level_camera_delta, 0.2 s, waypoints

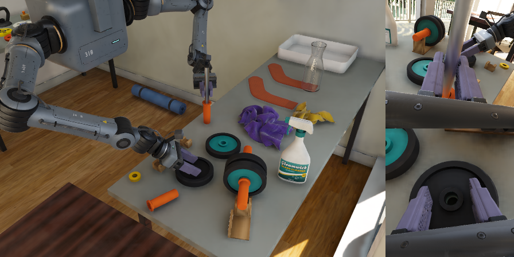R -15 785 864, 76 64 12, 15 0 -99, 55. L 38 682 1169, 6 0 -100, -100 0 -6, 20. Base. Camera 826, -2 59 81, 100 3 0

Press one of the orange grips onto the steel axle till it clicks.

R500504500 L500501500500500501527 B500500500
